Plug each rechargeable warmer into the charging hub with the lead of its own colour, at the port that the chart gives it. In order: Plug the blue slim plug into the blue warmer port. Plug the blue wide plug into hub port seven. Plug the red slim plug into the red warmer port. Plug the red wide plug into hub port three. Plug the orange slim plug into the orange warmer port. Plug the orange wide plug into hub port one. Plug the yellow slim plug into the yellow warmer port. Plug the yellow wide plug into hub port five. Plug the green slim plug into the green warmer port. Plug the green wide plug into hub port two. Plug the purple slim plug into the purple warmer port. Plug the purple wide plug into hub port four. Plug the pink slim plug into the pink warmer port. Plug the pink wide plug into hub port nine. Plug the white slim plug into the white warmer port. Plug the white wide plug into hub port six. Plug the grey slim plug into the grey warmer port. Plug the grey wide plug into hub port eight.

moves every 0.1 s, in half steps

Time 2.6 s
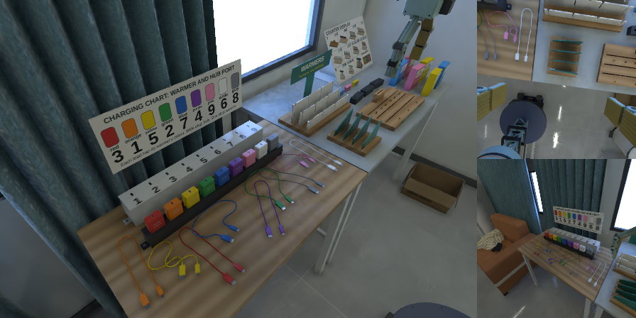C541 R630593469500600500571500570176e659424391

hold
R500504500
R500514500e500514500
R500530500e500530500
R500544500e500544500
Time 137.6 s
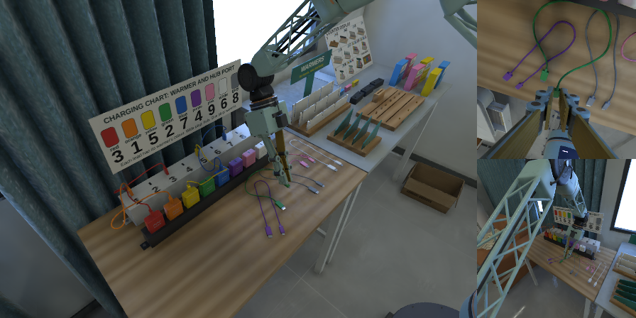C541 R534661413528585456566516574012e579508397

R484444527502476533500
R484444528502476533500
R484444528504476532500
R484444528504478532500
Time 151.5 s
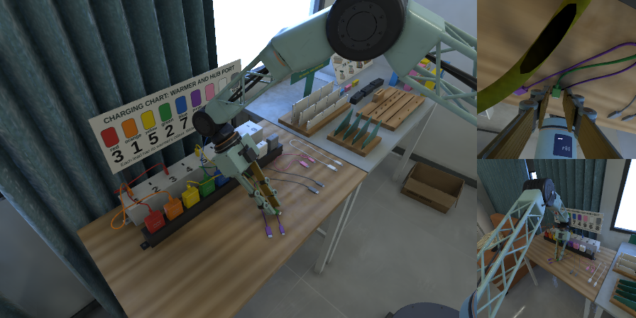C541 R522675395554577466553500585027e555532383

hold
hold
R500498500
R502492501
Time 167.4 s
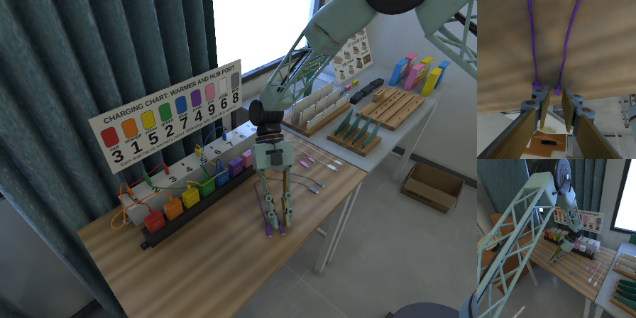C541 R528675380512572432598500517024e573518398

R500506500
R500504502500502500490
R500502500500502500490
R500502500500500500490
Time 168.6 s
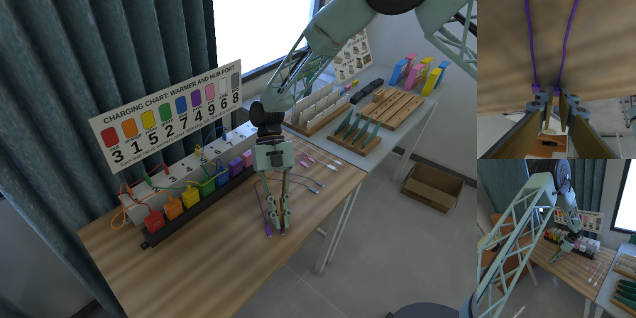C541 R528676380512572432599500517012e573518398

hold
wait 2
R500494500501498504500
R500482500501494506500
R497466505503490512500
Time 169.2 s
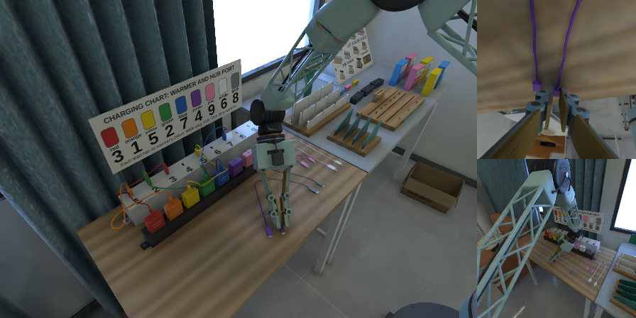C541 R528674380511573433598503519012e573516397

R494456510506484515500
R492454516507478521500
R487456522508476525500
R482460529509474527500
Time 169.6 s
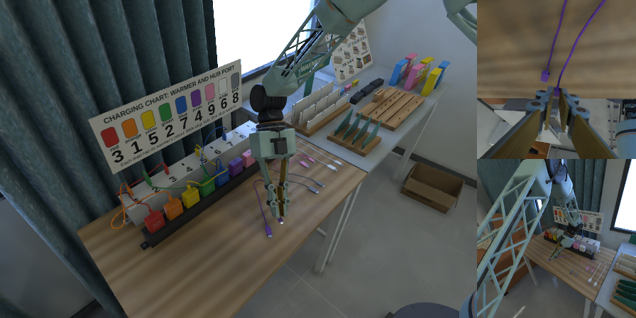C541 R526665384509578438592517534012e578507394

R481464531509474529500
R481466531511474528500
R481466533511474528500
R479466534511474530500
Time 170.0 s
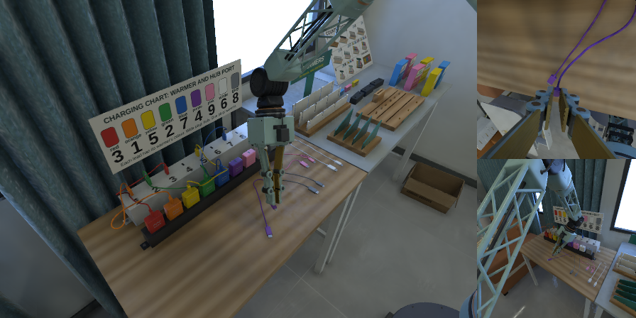C541 R522657390504583445579532553012e582500391

R479468534509474531500
R481466533509474531500
R481466533511474528500
R481466533511474528500
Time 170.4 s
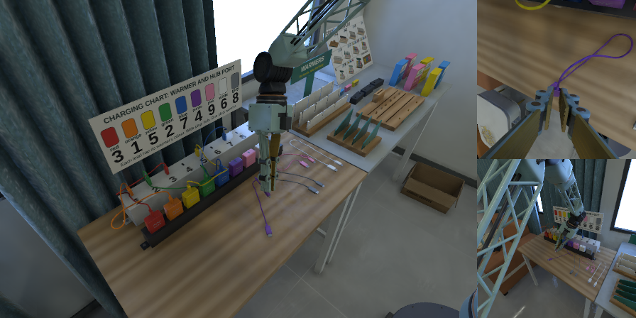C541 R519651396497586449562542567012e587494390

R481468533511474530500
R483468533509474531500
R483468533509474531500
R481472533509474529500
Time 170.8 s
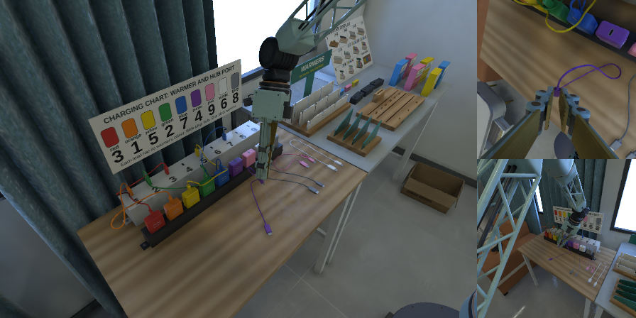C541 R514644404487588454535547581012e592489389

R483478533509474529500
R483484533509474531500
R485488530511474530500
R485492530509476531500
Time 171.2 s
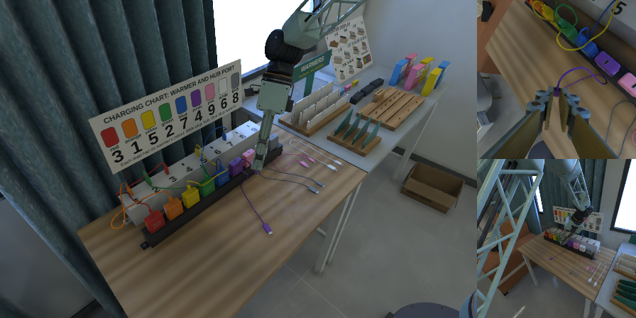C541 R511641410477587457508546588012e596487391

R485492530509476531500
R485494532509474531500
R485494530509474531500
R485494532509476531500
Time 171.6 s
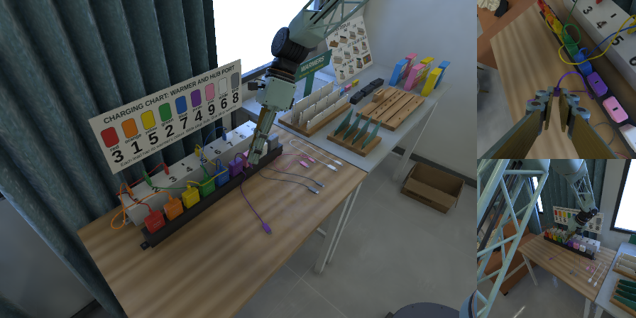C541 R508639417467584457482539590012e599487395

R485494530509476531500
R484496528509474531500
R486498528509474531500
R490502525509474531500
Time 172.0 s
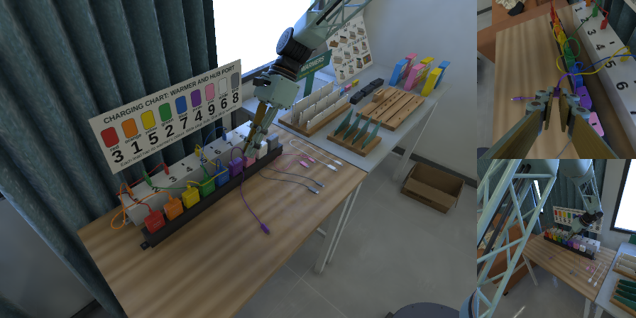C541 R505639422460580455461529587012e600490400

R491504521509474531500
R492506518509474531500
R494508518509476531500
R492512516507478527500
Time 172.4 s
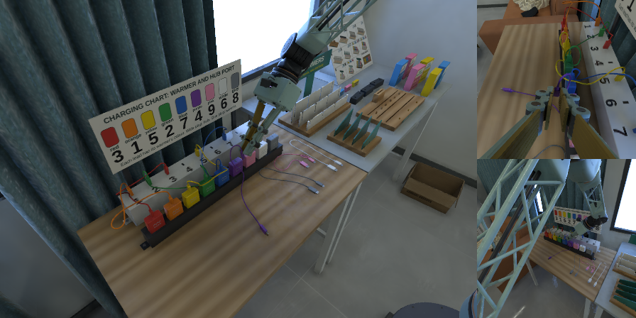C541 R503640426451573452438511578012e601494406

R488516519506480525500
R483520525504484517500
R478524528503490512500
R477524526501496506500
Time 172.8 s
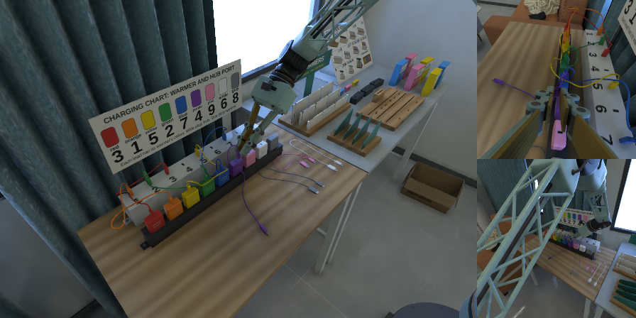C541 R499644431449569448430502571012e599502412

R480522519501500504500
R488514511
R495510505
hold
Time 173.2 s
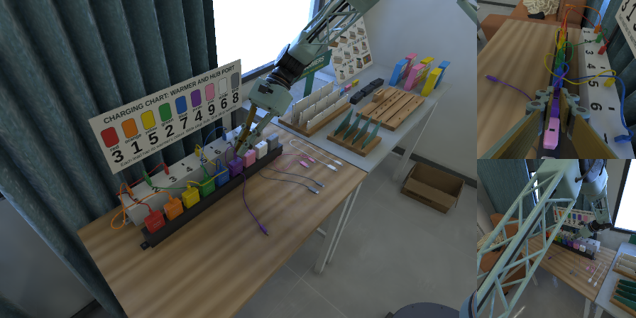C541 R497647433449568448430501571012e597506415

hold
hold
R498502500
R498506500
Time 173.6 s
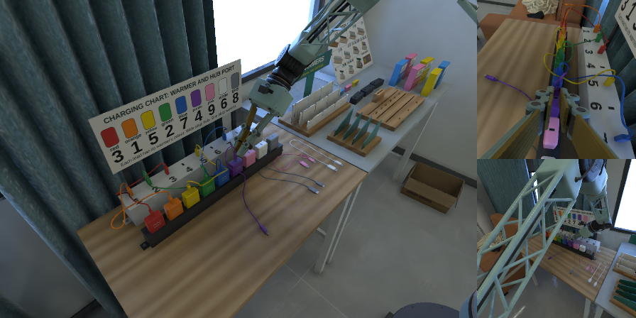C541 R497647434448569449430501571012e597506415

R500510500
R502512500
R500514500
R500518500
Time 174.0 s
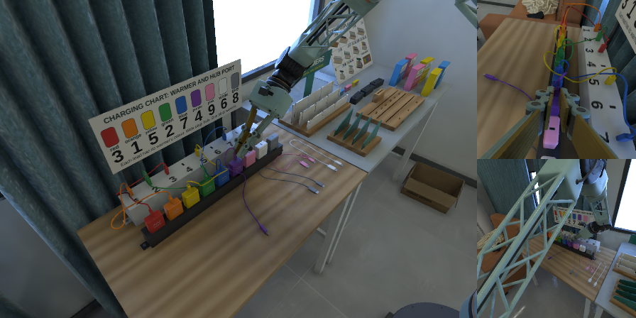C541 R497649434448568448430500571012e597508415

R500518500
R500518498
R500518498
hold
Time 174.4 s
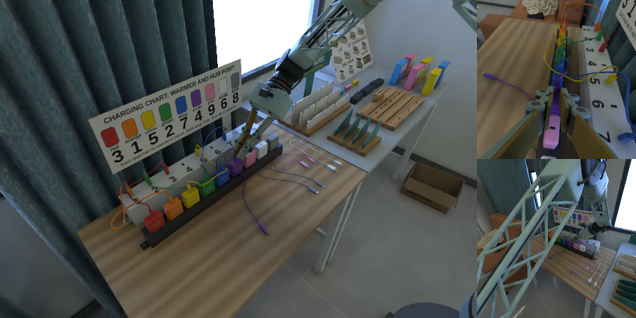C541 R497650434447567448430500571012e596509416

hold
R500508500
R500506500
R500504498
R500500498502500500513
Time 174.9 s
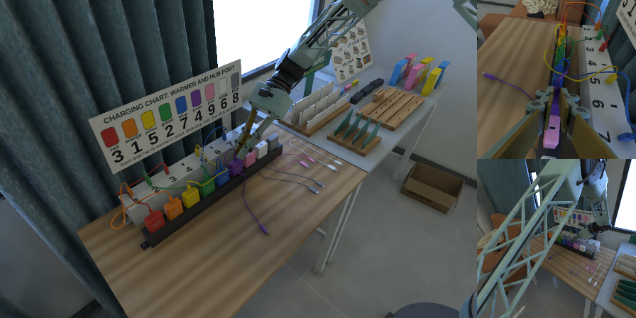C541 R497650434448568448430500571012e596508416

hold
hold
hold
hold
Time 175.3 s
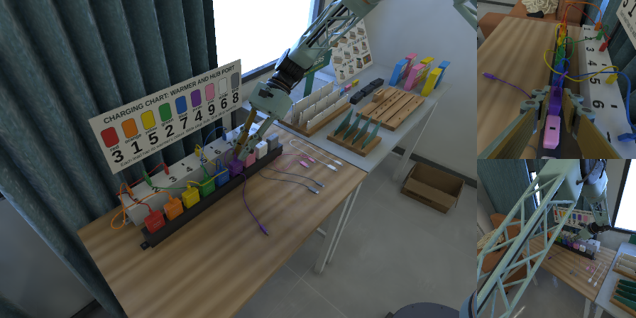C541 R497650433448568449430500571025e596508416

hold
R500498502
R503494505
R511484512
R524468523
